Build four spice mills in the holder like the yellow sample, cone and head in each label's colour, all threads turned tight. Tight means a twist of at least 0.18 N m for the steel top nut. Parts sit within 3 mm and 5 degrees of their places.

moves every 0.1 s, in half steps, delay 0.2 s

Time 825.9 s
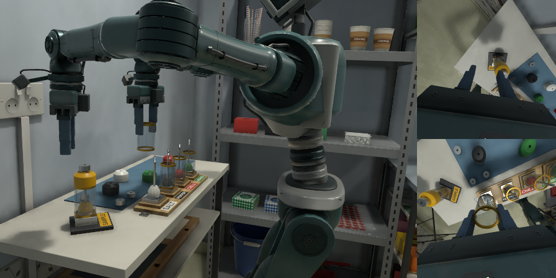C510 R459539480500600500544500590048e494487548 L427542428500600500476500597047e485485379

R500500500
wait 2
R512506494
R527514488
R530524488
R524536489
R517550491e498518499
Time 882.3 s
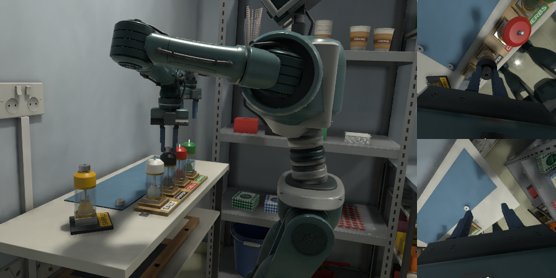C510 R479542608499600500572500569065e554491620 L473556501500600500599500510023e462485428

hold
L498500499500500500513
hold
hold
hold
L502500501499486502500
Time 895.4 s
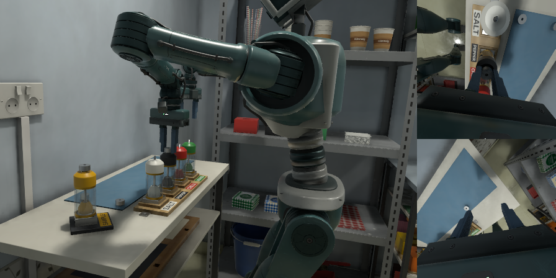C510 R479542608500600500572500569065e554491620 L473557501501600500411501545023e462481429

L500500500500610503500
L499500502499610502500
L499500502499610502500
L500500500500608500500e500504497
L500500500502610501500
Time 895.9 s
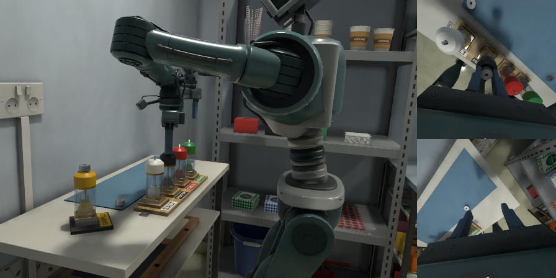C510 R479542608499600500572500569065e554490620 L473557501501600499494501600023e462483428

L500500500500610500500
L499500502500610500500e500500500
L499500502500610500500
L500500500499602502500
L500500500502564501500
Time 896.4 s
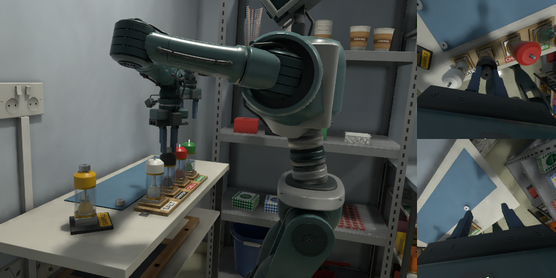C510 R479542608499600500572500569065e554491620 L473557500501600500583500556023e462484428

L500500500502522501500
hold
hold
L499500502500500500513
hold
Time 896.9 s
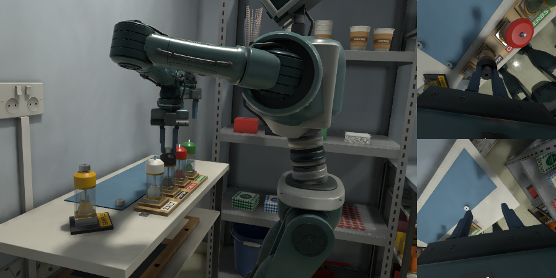C510 R479542608499600500572500569065e554491620 L473557500500600500598500520023e462485428

hold
hold
L501500498500494500500
L501500498500470500500
L500500500500442500500
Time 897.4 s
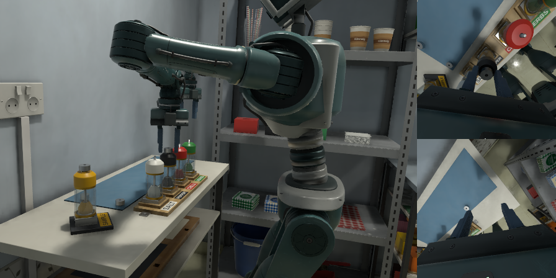C510 R479542608499600500572500569065e554491620 L473557501500600500598500520036e462485428

L500500500500416500500e500494503
L500500500500398500500
L500500500502392501500
L500500500502390501500e502490501
L500500500500390500500
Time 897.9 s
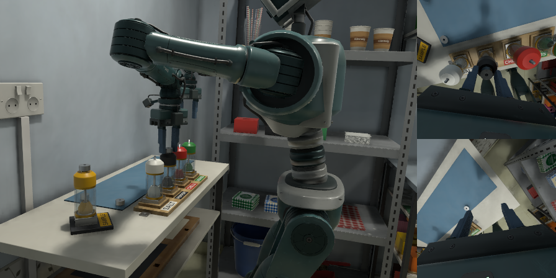C510 R479542608499600500572500569065e554490620 L473557500500600500561500579036e462484428

L499498502501390498500
L500500500501392498500
L500500500500392500500e502490501
L500500500500390500500
L500500500502390501500
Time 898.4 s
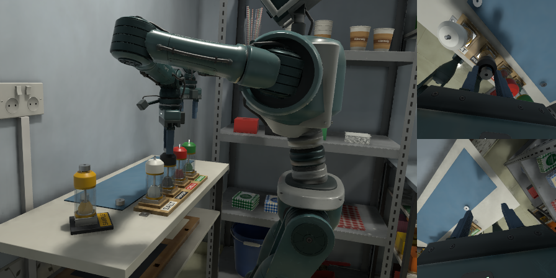C510 R479542608499600500572500569065e554490620 L473557501501600500462500592036e462483428

L500500500502392501500
L500500500500390500500e502488504
L500500500500390500500
L500500500500390500500
L500500500503392500500
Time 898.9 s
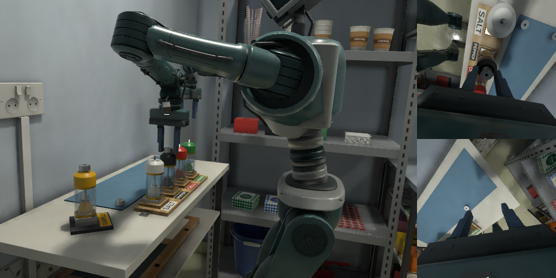C510 R479542608499600500572500569065e554491620 L473557500500600500401500513036e463481429

L500500500502392501500e502488501
L500500500500390500500
L500500500500390500500
L500500500500390500500e503486502
L500500500501394498500
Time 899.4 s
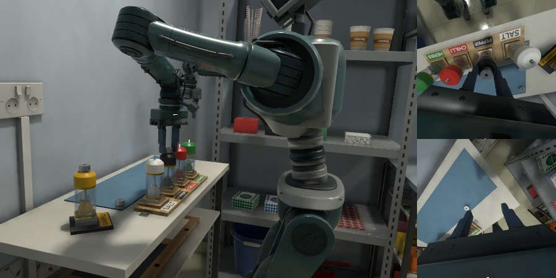C510 R479542608499600500572500569065e554490620 L473557500500600500439500421036e463478429

L500500500500408500500
L500500500500428500500
L500500500500458500500
hold
hold
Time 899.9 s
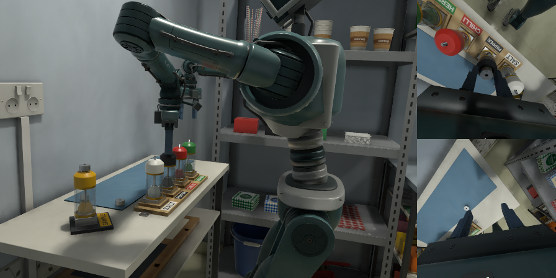C510 R479542608499600500572500569065e554491620 L473557501500600500518500402036e464476430

L500500500500502500464
hold
hold
hold
L500500500500506500500
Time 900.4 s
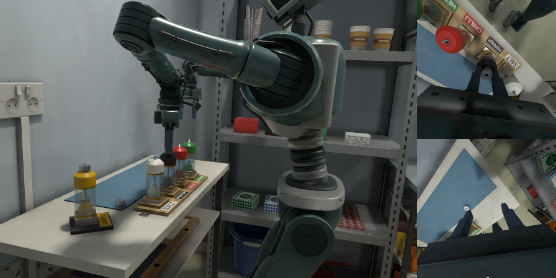C510 R479542608499600500572500569065e554491620 L473557500500600500520500402024e464476430

L500500500500540500500
L500500500500580500500
L500500500500600500500e498506496
L500500500500606500500
L500500500500610500500
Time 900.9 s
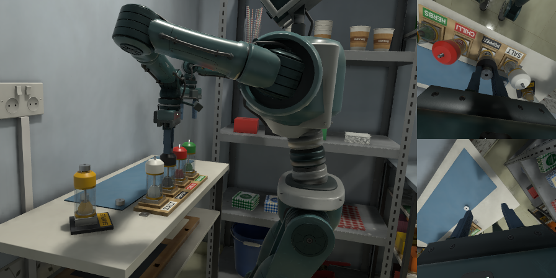C510 R479542608499600500572500569065e554491620 L473557500500600500479500402023e463477430

L500500500500610500500
L500500500500610500500e500502500
L500500500499610502500
L500500500499610502500
L498500499500610500500
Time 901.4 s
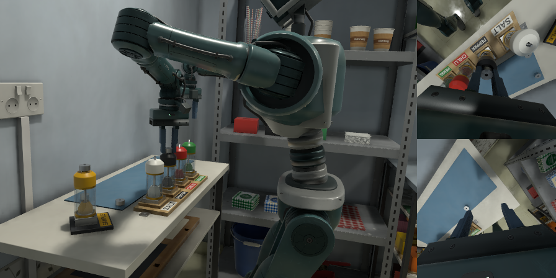C510 R479542608500600500572500569065e554491620 L473557501500600500405500468023e463479429

L498500499500608500500
L500500500499610502500
L500500500499610502500
L500500500499610502500e500498503
L497500500499608502500
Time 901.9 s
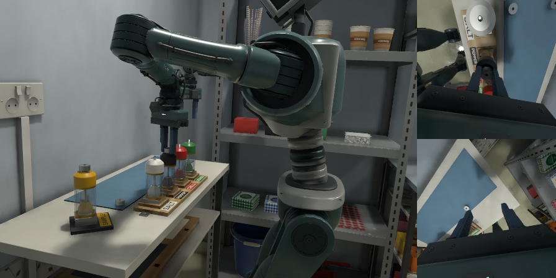C510 R479542608499600500572500569065e554491620 L473557501500600500425500567023e462482428

L499500502499610502500
L500500500499608502500
L500500500499610502500
L498500499500610500500e500502497
L498500499500608500500
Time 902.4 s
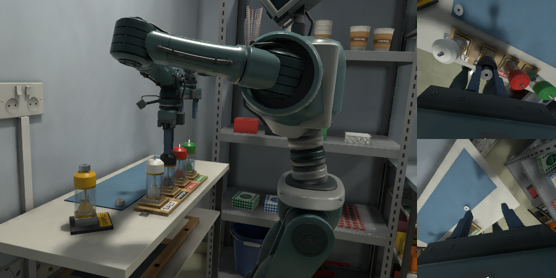C510 R479542608499600500572500569065e554491620 L473557501500600500520500598023e462483428

L500500500499604502500
L500500500499596502500
L500500500500562500500
L500500500500524500500
hold
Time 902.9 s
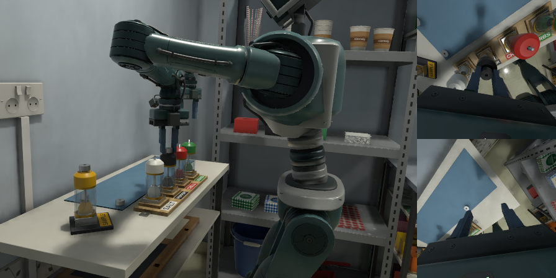C510 R479542608499600500572500569065e554490620 L473557501500600500590500543025e462485428

hold
L500500500500502500511
hold
hold
hold
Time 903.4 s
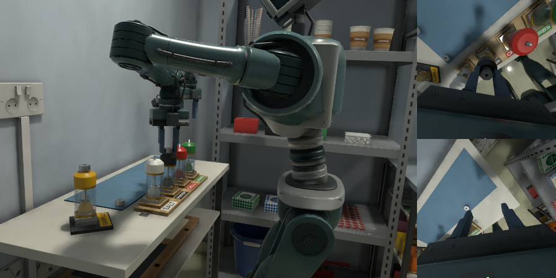C510 R479542608499600500572500569065e554490620 L473557501500600500592500539035e462485428

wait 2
L497480498500488500500
L491462493500474500500
L476468479500460500500e507476475
L459484465500448500500
L450506460500434500500
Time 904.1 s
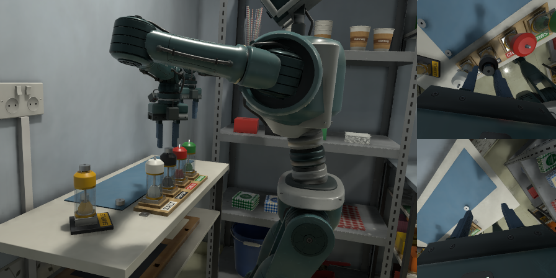C510 R479542608499600500572500569065e554490620 L472552499500600500586500551036e462483426

L448526459500424500500
L451538462500420500500
L457542464500420500506
L459544465500420500500e505514478
L461546469500420500500
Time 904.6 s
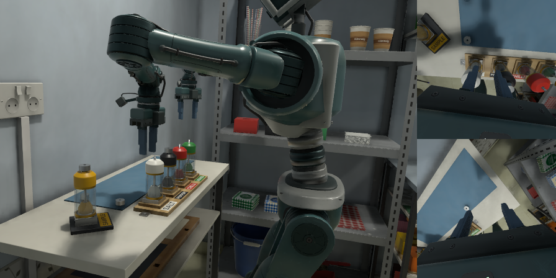C510 R479542608499600500572500569065e554490620 L458557489500600500535500594036e464484416

L462550470500420500500
L464556469500420500500
L462562470502422501500
L465568473500430503500
L476560481499450502500
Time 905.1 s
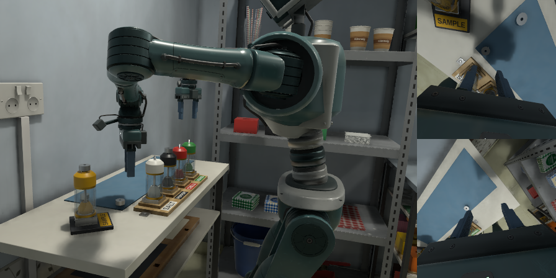C510 R479542608499600500572500569065e554491620 L448571480501600500459500591042e465490411

L487544490500470500500
L495522496500486500500
hold
L502500501
hold
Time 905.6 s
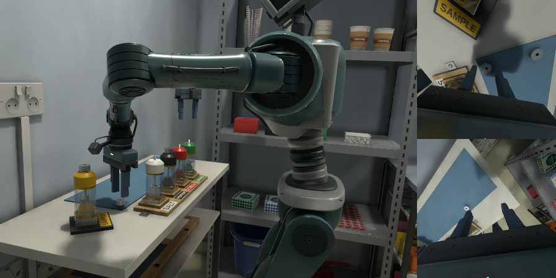C510 R479542608499600500572500569065e554491620 L443583476500600500431500572042e465498411

hold
hold
L500510500
L500520500500502500500
L500528500500504500500e497506510
L500530500
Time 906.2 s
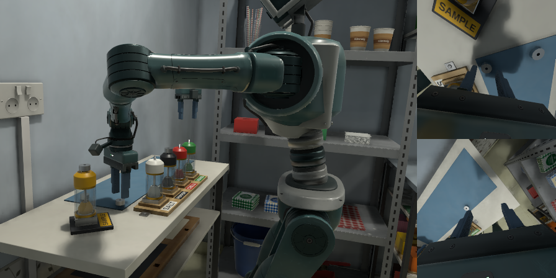C510 R479542608499600500572500569065e554491620 L443585476500600500431500572042e465498411

L498522499
L500514500
L500506500
hold
hold
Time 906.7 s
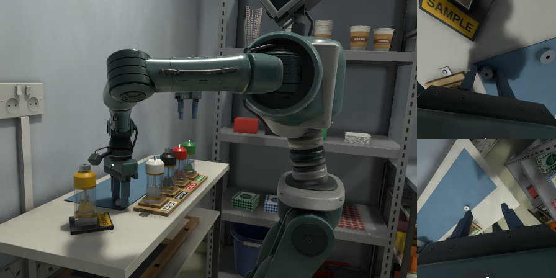C510 R479542608499600500572500569065e554491620 L443590476500600500432500574042e464500413

L500500500500500500460
L500500500500500500460
L500500500500500500460
hold
hold
hold
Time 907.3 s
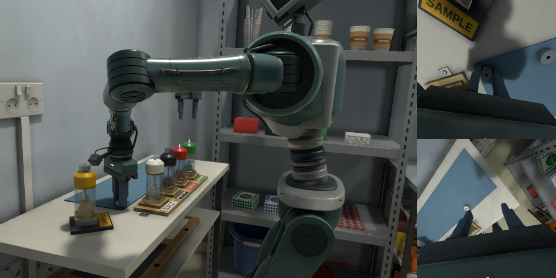C510 R479542608499600500572500569065e554491620 L443591476500600500432500574025e464500413

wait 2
L500476500
L500448500
L500422500
L500404500
L500400500
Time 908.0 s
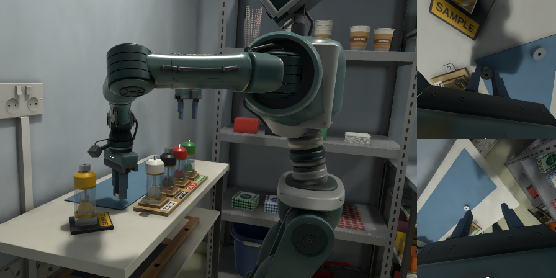C510 R479542608499600500572500569065e554491620 L443583476500600500432500574025e464498411

L503410500500496500500
L506436502500478500500
L510460503500458500500e504472498
L518474504501438498500
L520478503500422500500
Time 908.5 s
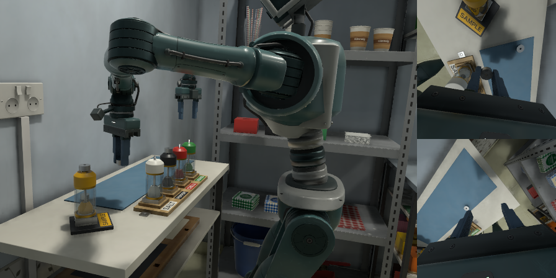C510 R479542608499600500572500569065e554491620 L444560476500600500424500565025e466487407

L523482503500414500500
L522484505500414500500
L522488505501414498500
L522490505501414498500e503486500
L520490503500414500500e503482500
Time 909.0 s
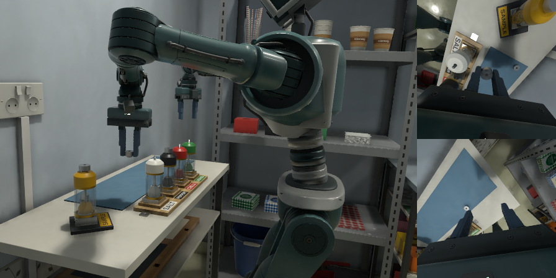C510 R479542608499600500572500569065e554491620 L450555477500600500400500495025e467483406

L520490503500414500500e503486500
L520490503500414500500e503488500
L520490503500414500500e503488500
L520492503500414500500e502490501
L520492503500414500500e503486500
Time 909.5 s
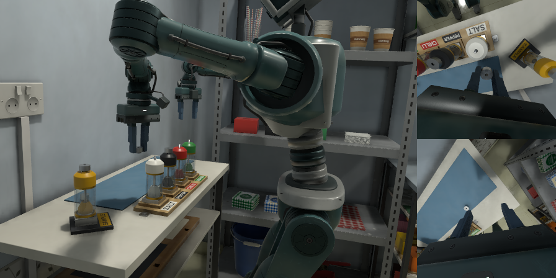C510 R479542608500600500572500569065e554491620 L455552478500600500436500423025e468479406

L522492505500414500500
L525492504500414500500
L525492504500414500500
L528494504501414498500
L528496504501418498500e503484502
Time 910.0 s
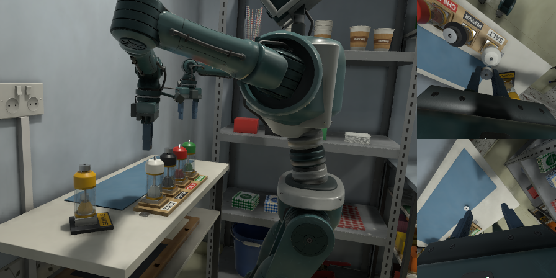C510 R479542608500600500572500569065e554491620 L462550479500600500513500401025e469476407

L528498504500426500500
L522504505500444500500
L515508504500462500500
L507506501500482500500
hold
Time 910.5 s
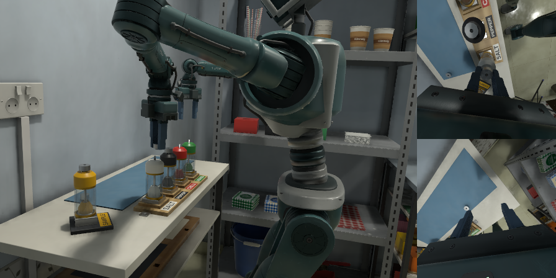C510 R479542608499600500572500569065e554490620 L468550480500600500570500429025e469473408

L500500500
hold
L500500500500498500500
hold
hold
L493504492
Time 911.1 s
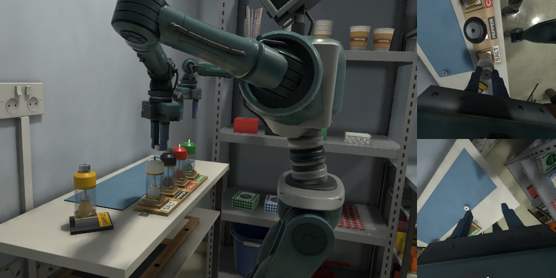C510 R479542608499600500572500569065e554490620 L469550480500600500574500433025e469473408

L487506487
L487508487
L492510491
L497508495
L498506499
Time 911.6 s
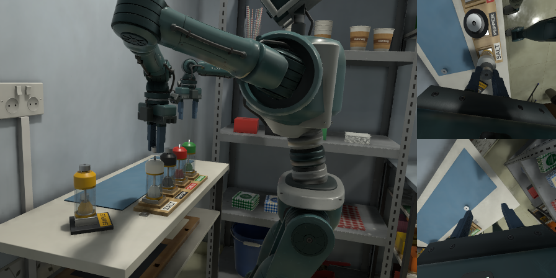C510 R479542608499600500572500569065e554490620 L467552478500600500574500433025e469474406

L500506500
L500506500
L500508500
L500510500
L500510500
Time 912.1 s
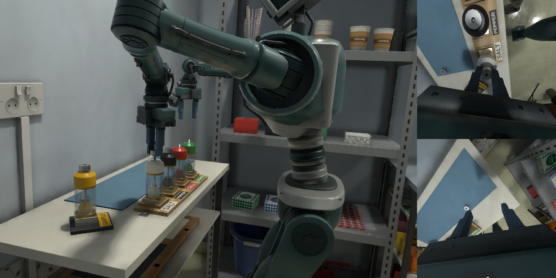C510 R479542608499600500572500569065e554490620 L467554478500600500574500433025e469475406

L500508500
L500506500
hold
hold
L500502500500540500500
L500502500500578500500e500502500
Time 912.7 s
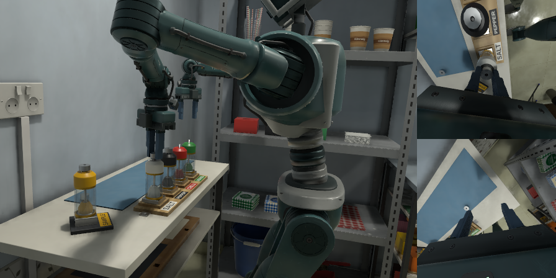C510 R479542608499600500572500569065e554490620 L466556478500600500574500433025e469476406

L500502500500598500500
L500502500500606500500
L500502500500610500500
L500502500499612502500e499502502
L500502500499610502500
